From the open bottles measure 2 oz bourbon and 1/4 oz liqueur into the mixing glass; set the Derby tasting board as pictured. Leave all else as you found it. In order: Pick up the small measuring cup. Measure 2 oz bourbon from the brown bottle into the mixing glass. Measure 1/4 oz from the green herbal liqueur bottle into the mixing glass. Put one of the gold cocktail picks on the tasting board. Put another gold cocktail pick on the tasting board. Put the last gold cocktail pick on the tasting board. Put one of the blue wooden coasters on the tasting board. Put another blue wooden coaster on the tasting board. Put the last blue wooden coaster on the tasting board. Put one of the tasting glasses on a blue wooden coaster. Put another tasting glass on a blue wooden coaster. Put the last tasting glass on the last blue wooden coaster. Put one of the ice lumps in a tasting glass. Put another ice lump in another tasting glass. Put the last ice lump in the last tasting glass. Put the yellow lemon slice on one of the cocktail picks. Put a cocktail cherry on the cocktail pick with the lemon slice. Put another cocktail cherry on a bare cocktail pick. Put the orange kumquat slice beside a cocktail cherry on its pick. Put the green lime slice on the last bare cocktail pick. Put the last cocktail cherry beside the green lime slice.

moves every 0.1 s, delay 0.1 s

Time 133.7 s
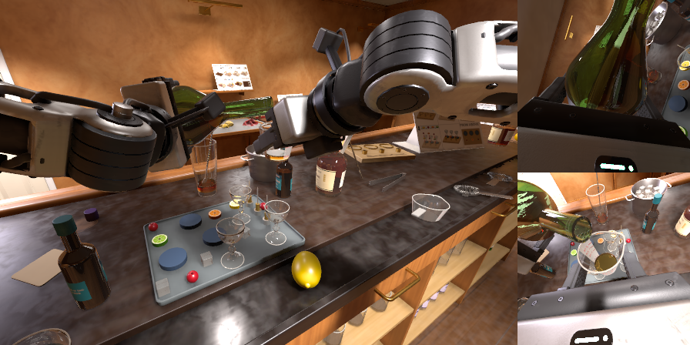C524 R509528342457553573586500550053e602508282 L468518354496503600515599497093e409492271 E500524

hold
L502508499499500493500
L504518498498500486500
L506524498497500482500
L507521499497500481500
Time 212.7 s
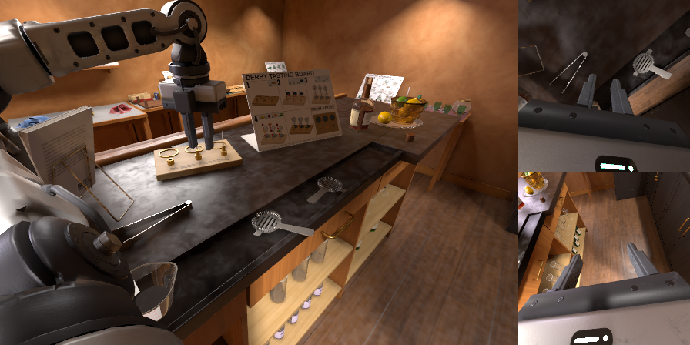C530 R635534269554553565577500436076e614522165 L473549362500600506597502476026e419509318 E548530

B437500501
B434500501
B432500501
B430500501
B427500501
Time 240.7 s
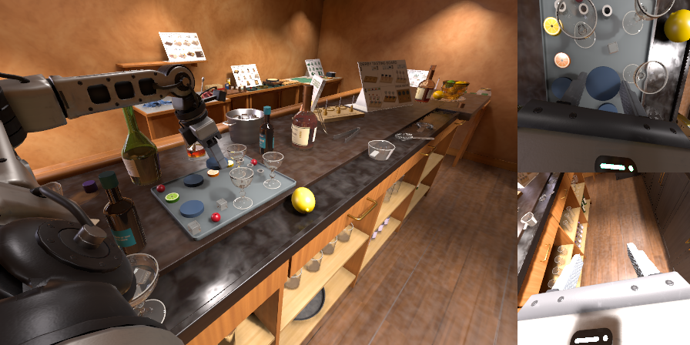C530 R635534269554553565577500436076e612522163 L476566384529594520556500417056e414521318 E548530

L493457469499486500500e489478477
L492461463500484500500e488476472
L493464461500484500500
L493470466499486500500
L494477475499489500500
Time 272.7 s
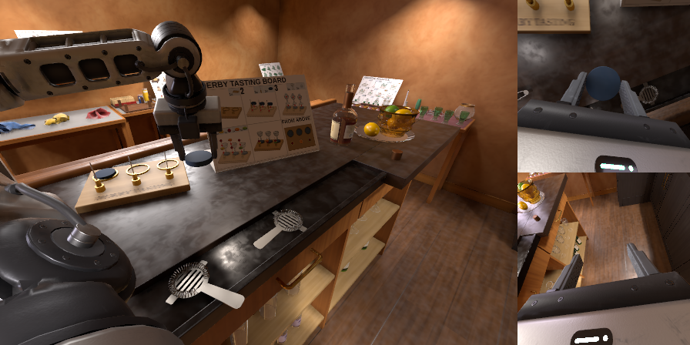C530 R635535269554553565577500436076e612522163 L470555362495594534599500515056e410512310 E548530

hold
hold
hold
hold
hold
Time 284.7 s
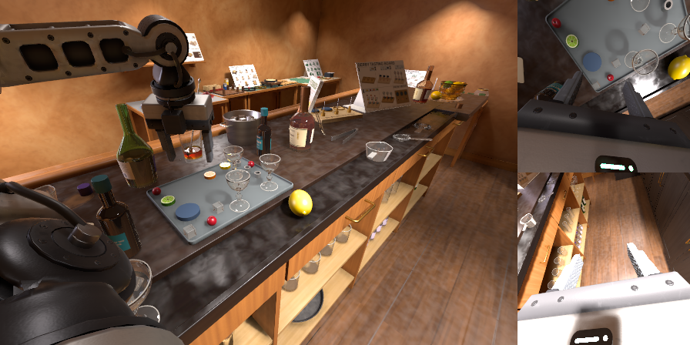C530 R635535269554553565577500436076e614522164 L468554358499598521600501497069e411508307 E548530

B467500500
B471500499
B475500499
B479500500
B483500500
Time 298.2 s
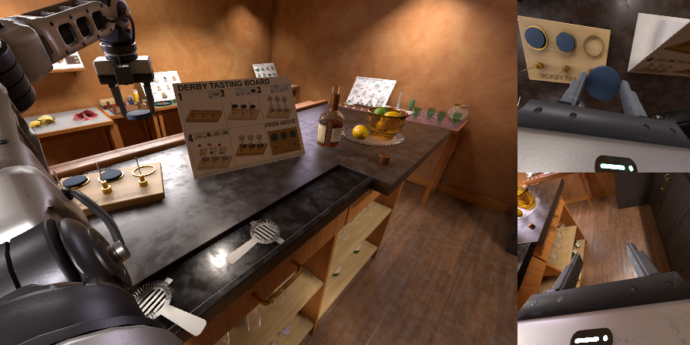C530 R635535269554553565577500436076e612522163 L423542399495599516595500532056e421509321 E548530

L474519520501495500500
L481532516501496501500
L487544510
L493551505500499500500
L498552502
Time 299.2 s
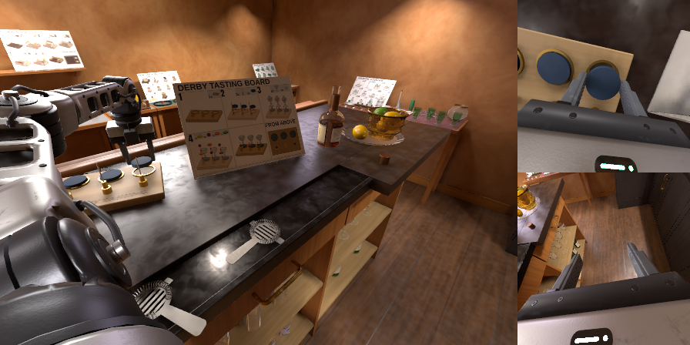C530 R635535269554553565577500436076e612522163 L413582407493599516592500538056e420527326 E548530

hold
hold
hold
hold
hold
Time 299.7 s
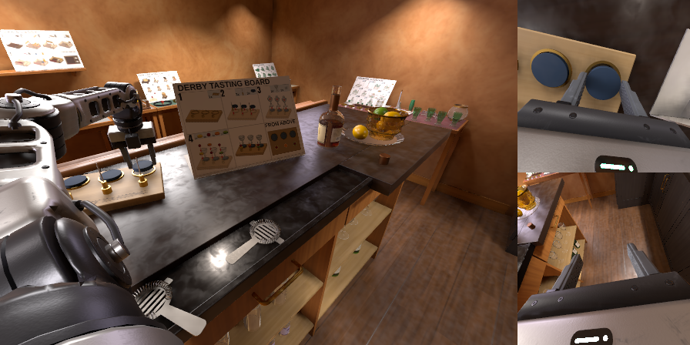C530 R635535269554553565577500436076e612522163 L413584407494599516592500538056e420528326 E548530

L499500499
hold
hold
hold
Le499505500
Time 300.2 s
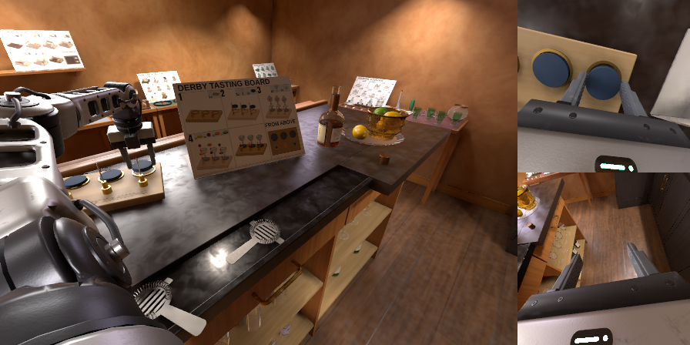C530 R635535269554553565577500436076e612522163 L412584407493599516592500538056e420527326 E548530

hold
Le499506500
Le499507501
Le499508501
hold
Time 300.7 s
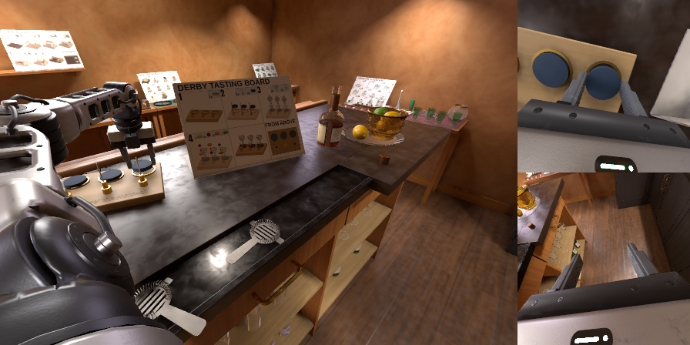C530 R635535269554553565577500436076e612522163 L412584407494599516592500538056e420530326 E548530

Le498505500
hold
hold
hold
Le500504501
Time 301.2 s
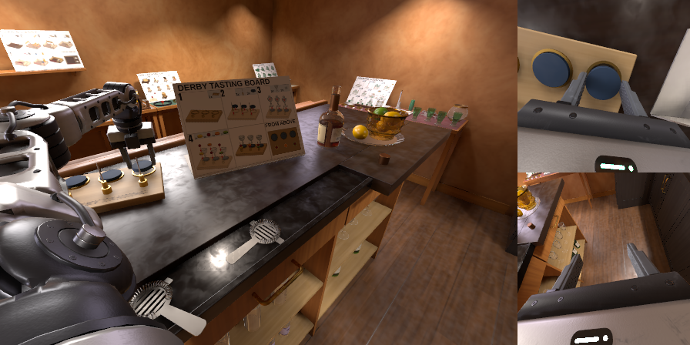C530 R635535269554553565577500436076e612522163 L412584407493599516592500538056e419532326 E548530

hold
L500500501496500499500e511513510
L498500503492500497500e531519524
L502505500490500496500
L505507499493500497500
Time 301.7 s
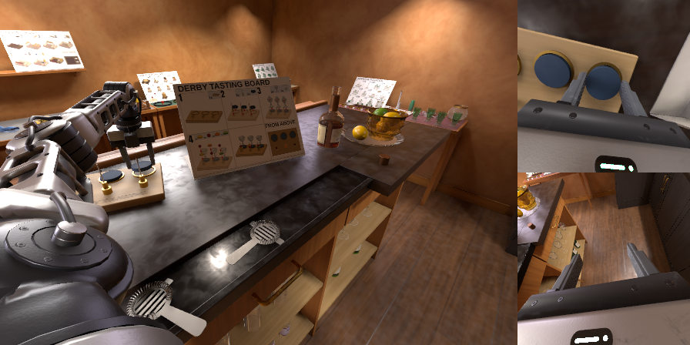C530 R635535269554553565577500436076e612523163 L411585407496599509592500539056e425538330 E548530

L503506499
L497504501
L496503503501500501500
L497503504504500502500
L499501501506500503500
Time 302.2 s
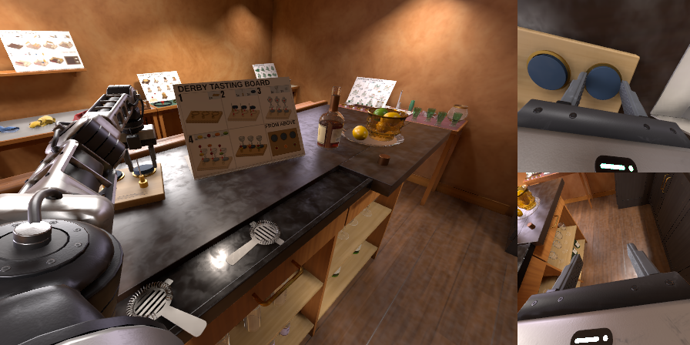C530 R635536269554553565577500436076e612522163 L412588407498600506592500539056e433539335 E548530

L499500500508500503500
L501501499507500503500
L503501498e485486488
L503501498501500500500
L501500500
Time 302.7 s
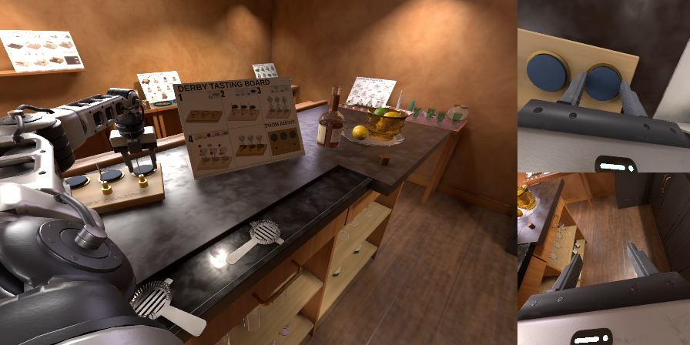C530 R635535269554553565577500436076e612522163 L412587407493598516592501539056e420533327 E548530

hold
hold
L500500499500500500513
hold
hold
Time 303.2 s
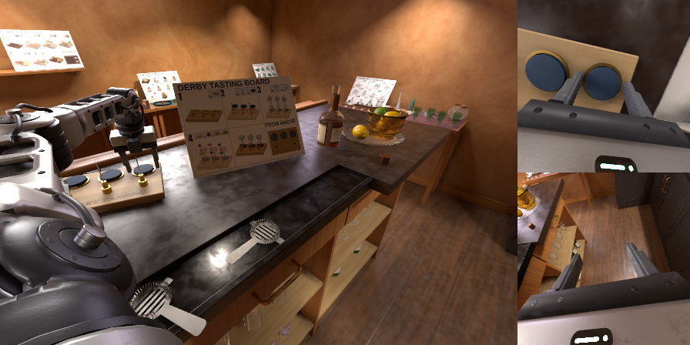C530 R635535269554553565577500436076e612522163 L412587407493598516592500538069e420533326 E548530

hold
L500498500
L500490500
L503481499
L517475494502503500500
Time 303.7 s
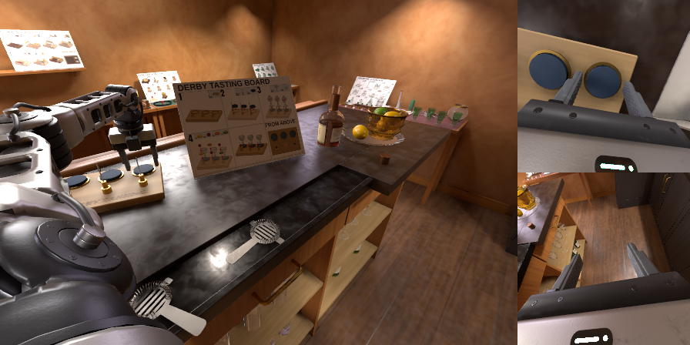C530 R635535269554553565577500436076e612522163 L412585407493598516592500539069e420533326 E548530

L532473487504506500500
L541475481504507500500e483474478
L545476479504507500500e487482482
L546477480505507500500
L546477480505507500500
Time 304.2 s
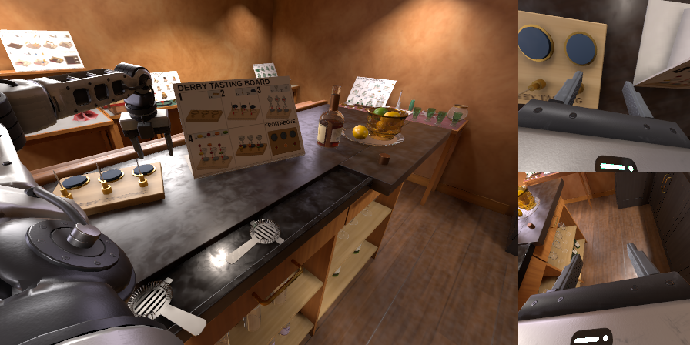C530 R635535269554553565577500436076e612522163 L431571399494597524596499528069e413522318 E548530

L547476480505508500500
L547475480504508500500
L547476480504508500500
L547476480505507500500
L547476480505507500500e508511513
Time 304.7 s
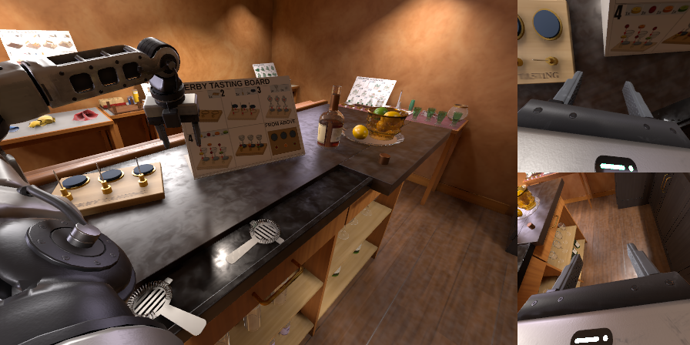C530 R635535269554553565577500436076e612522163 L456558389497594533599498514069e412518315 E548530

L545477481504507501500e512521520
L536482485504507500500
L527487490503505500500
L521489491502504500500
Re500501500 L521490491501503500500e531544527
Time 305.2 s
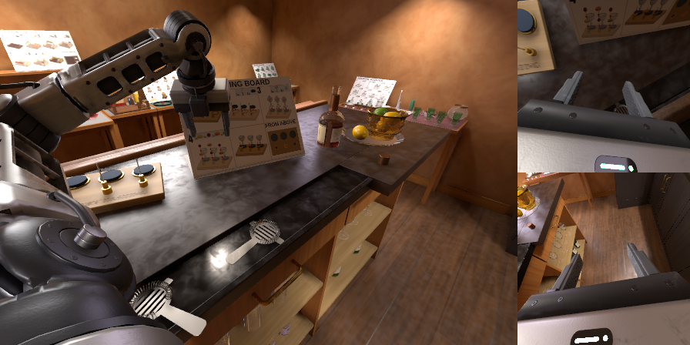C530 R635535269554553565577500436076e612522163 L475548381500591540600498503069e418528324 E548530

Re500501500 L521490492502503500500e526522519
Re500501500 L522488491503503501500e517500512
Re500501500 L519489491502503501500e511492507
L512493495501502500500e505494504
Le501498502
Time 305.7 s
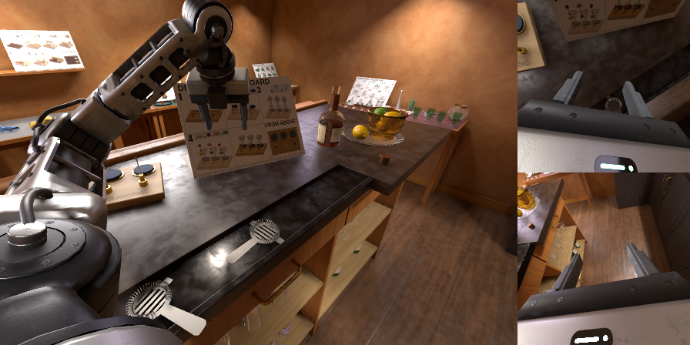C530 R635535269554553565577500436076e612522163 L485542376502590544600499498069e429537333 E548530

hold
hold
hold
Le497497499
Re499498500 Le496493497
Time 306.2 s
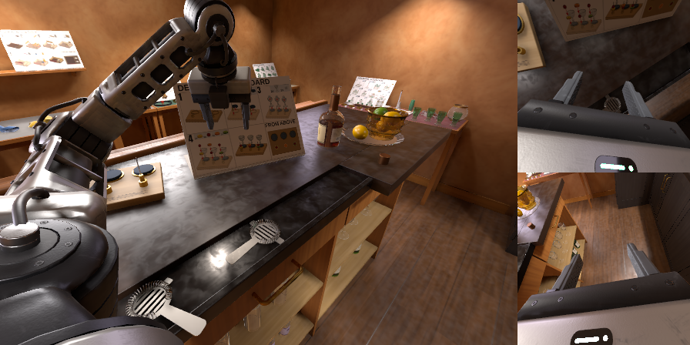C530 R635535269554553565577500436076e612523163 L486542376502590544600499498069e430536334 E548530

hold
Le496496496
hold
Re499499500 Le496493497
hold
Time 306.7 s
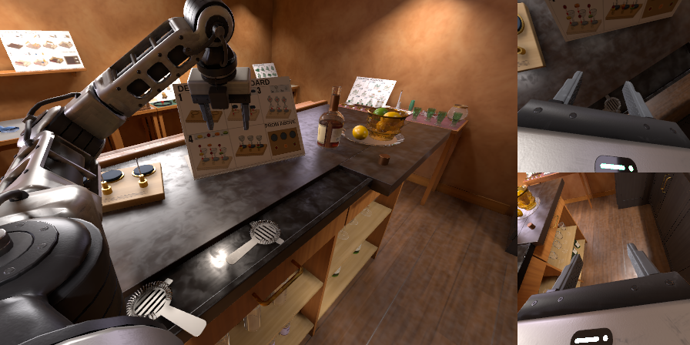C530 R635535269554553565577500436076e612522163 L486543376502590543600499498069e428534333 E548530

Le497495496
hold
Le498496497
hold
Le498496497
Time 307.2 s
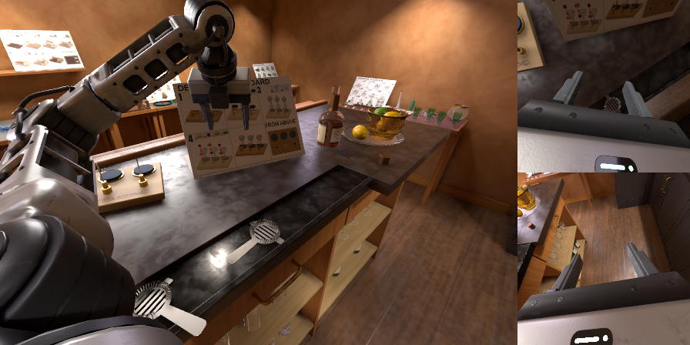C530 R635535269554553565577500436076e612522163 L486543376502590544600499498069e427531331 E548530

Re501504501 L500500499
Le498496497
hold
Le498496497
Le498495497
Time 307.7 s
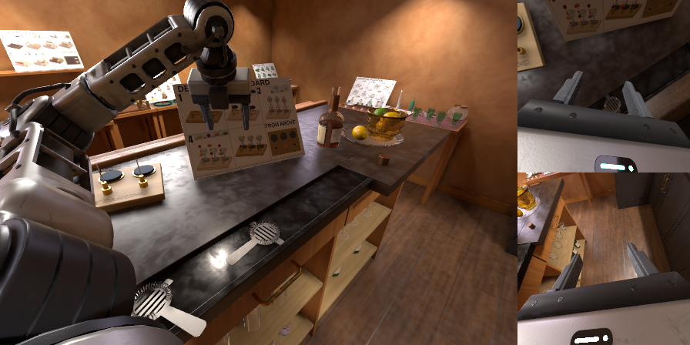C530 R635535269554553565577500436076e612522163 L486543376502590543600498498069e426530331 E548530

hold
Le498495497
hold
Le497495497
Le496492496
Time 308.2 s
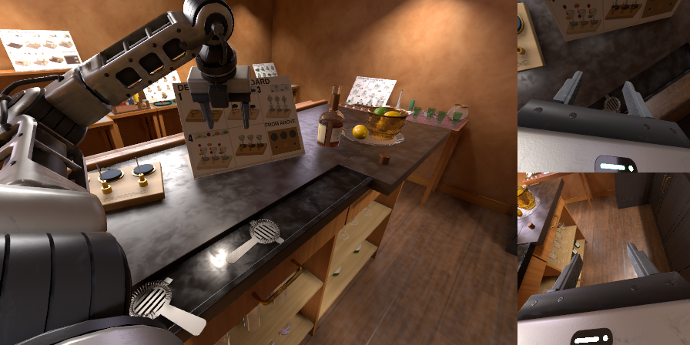C530 R635535269554553565577500436076e612522163 L486542376503590544600498497069e425527330 E548530

hold
L500500500
hold
hold
hold
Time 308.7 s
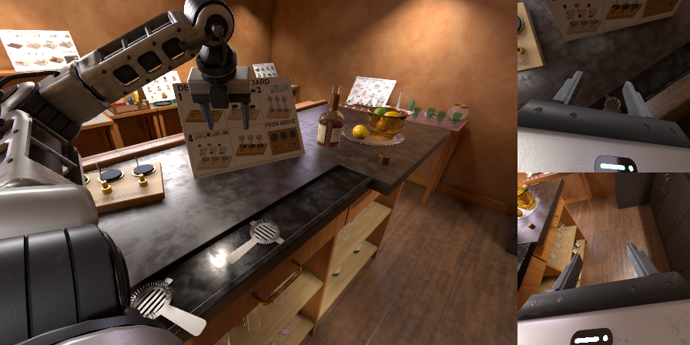C530 R635535269554553565577500436076e612522163 L486542376502590543600498497069e424525329 E548530

hold
hold
hold
hold
hold
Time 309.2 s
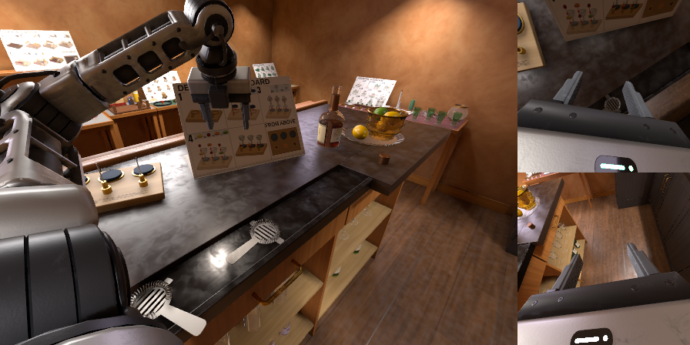C530 R635535269554553565577500436076e612522163 L486542376502590543600498498069e424525329 E548530

hold
hold
L501501500
L502502500499501499500
L502502499
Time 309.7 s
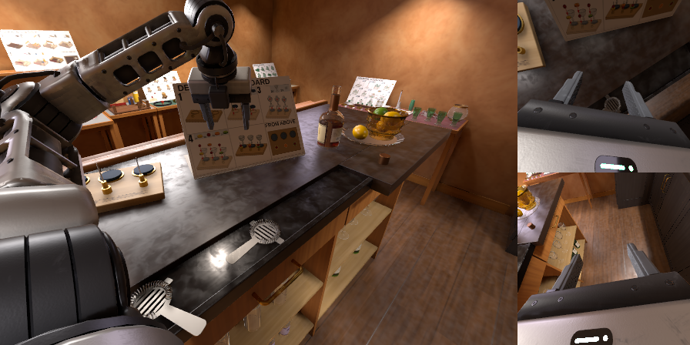C530 R635535269554553565577500436076e612522163 L486543376503590543600498497069e424525329 E548530

L502503499499501499500
L503504498498501498500
L504505498498501498500
L504505498498502498500
L504506498497502497500e501508502
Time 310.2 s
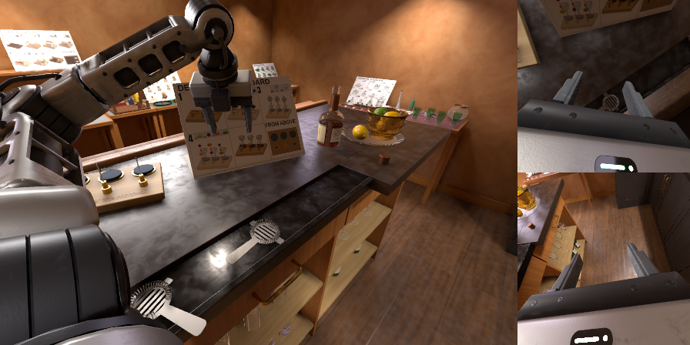C530 R635535269554553565577500436076e612522163 L488545375506591541600495495069e424526329 E548530

L503507498497501497500e500511502
L502508498497501497500
L502507498497501497500
L502507497496501496500
L501508498496501496500
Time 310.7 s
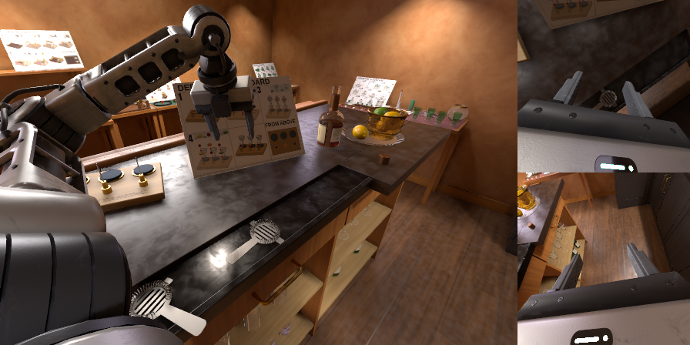C530 R635535269554553565577500436076e612522163 L489548374512593535599489493069e424529329 E548530

L499507498497501496500
L498507498497500496500
L497507498497499496500
L495507499497499497500
L493507500497499497500e495508496
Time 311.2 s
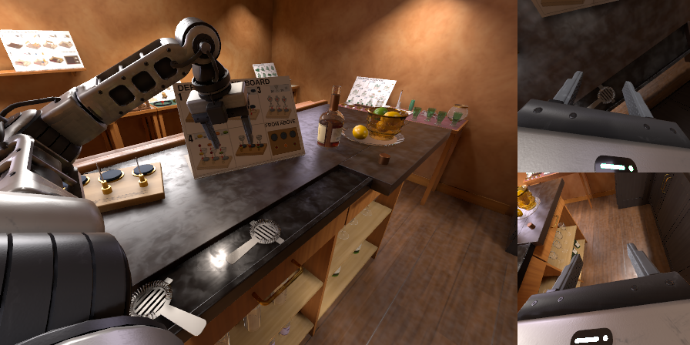C530 R635535269554553565577500436076e612522163 L488552373519594530598482494069e421534328 E548530

L492506500497498497500
Re499499500 L490505500497497497500e490499492
Re499500500 L489504500498497498500e489496490
Re499500500 L487503500498496498500e487494488
L484501501499496498500e487494487
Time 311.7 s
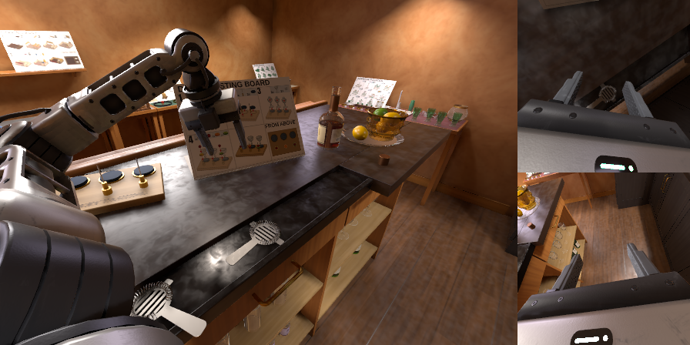C530 R635535269554553565577500436076e612522163 L484556373522594526597477498069e418537325 E548530

Re500500500 L482497502500495499500e486490486
Re500501500 L483495502501496499500e488488487
L486495502501496500500e491490489
L488495502501497501500e493490491
L490494502502497502500e495486492
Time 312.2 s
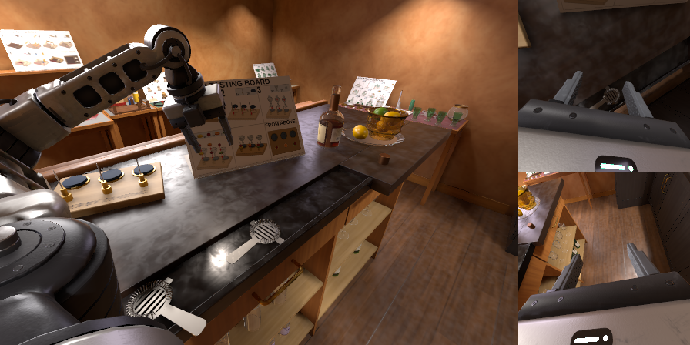C530 R635535269554553565577500436076e612522163 L477553374522593528597476505069e412532319 E548530

L490493502502497502500e495485492
L492493502502497503500e497483493
L494493503503498503500e498481493
L496493502503498504500e499482494
L498492502503499504500e501482496
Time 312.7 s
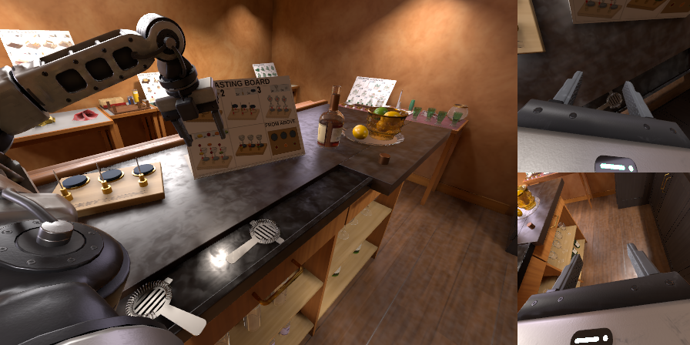C530 R635535269554553565577500436076e612522163 L472550375516593533598480509069e410524315 E548530

L500492502503500504500e503482497
L502492503503500504500e504482498
L505492502503501504500e506482499
L507493502503501504500e507482500
L509494501503502504500e508484501
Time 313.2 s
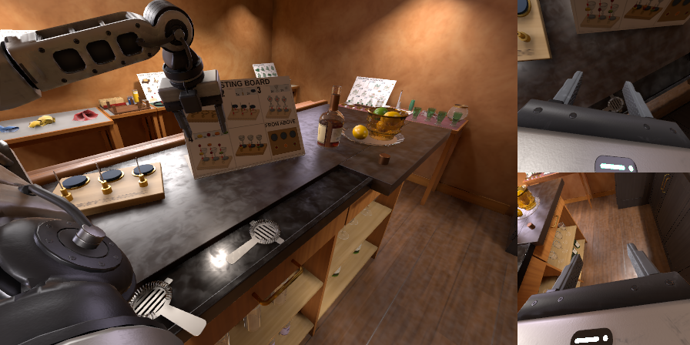C530 R635535269554553565577500436076e612522163 L474545376509592538599488508069e412514314 E548530

L510494501503502503500e508485501
L511495501502502503500e508487502
L511496500502503503500e510487503
L511498500501503503500e509489503
L511498500501503502500e508491503
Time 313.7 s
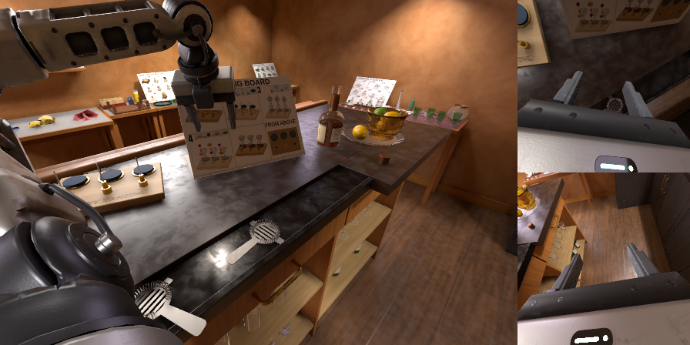C530 R635535269554553565577500436076e612522163 L479543376504591542600494503069e417506315 E548530

L511498500501502502500
L510499499501502502500
L509500499501502502500
L507500499501502501500
L506500499
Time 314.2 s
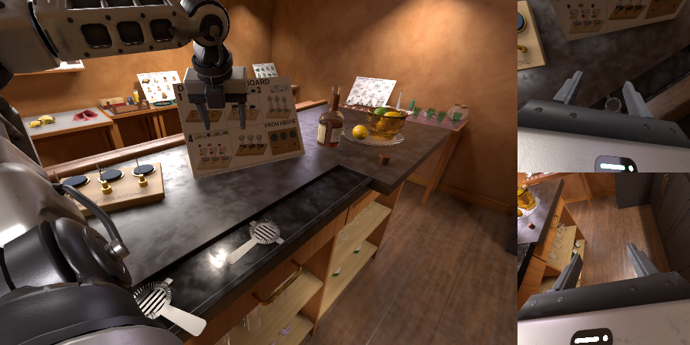C530 R635535269554553565577500436076e612522163 L484542376502590543600498499069e421502316 E548530

L504500500500501500500
L502500500
hold
hold
L501500500501504500505
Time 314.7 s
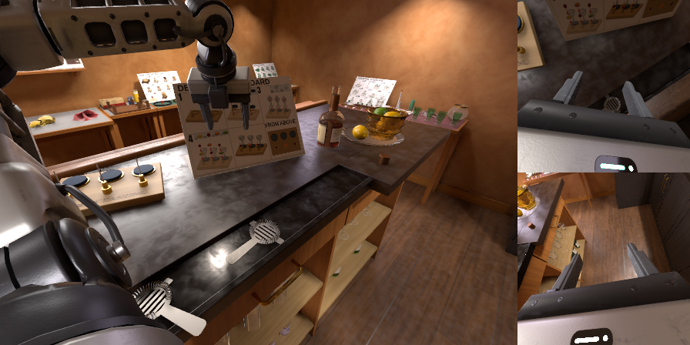C530 R635535269554553565577500436076e612522163 L486542376503590543600498498069e422501317 E548530

L501500500501509500500
L501500500501510500500
L501500500502509500500
hold
L501500500500502500500
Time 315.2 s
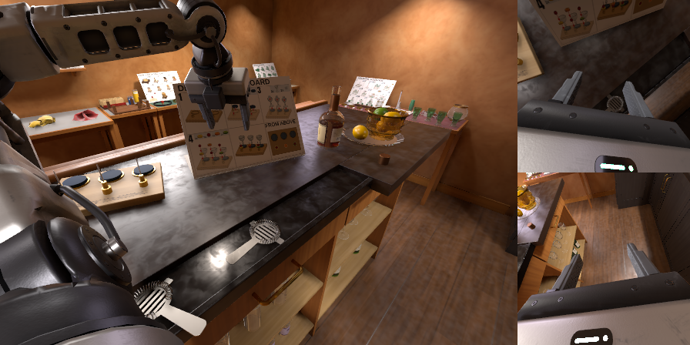C530 R635535269554553565577500436076e612522163 L486542376509589545599498484074e420505317 E548530

hold
L500500500500500500500
hold
hold
hold
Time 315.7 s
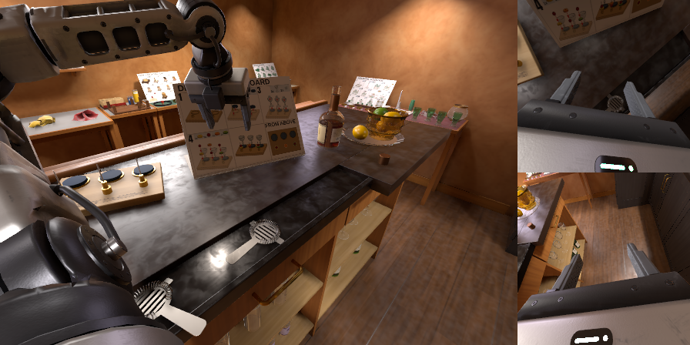C530 R635535269554553565577500436076e612522163 L487542376509589545599498483074e419505317 E548530

B499500500
B496500500
B491500500
B486500500
B481500500
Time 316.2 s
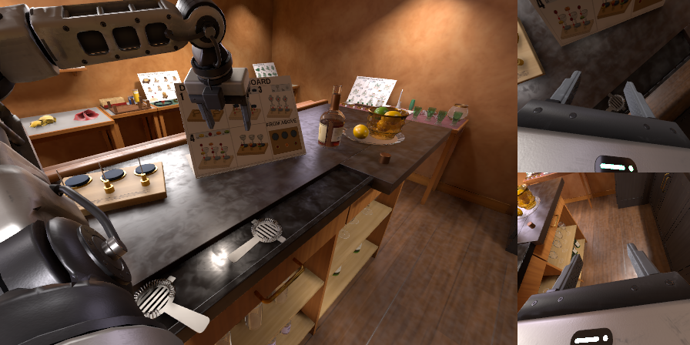C530 R635535269554553565577500436076e612522163 L486542376509589545599498483074e420505317 E548530

B477500500
B472500500
B468500500
B463500499
B459500499
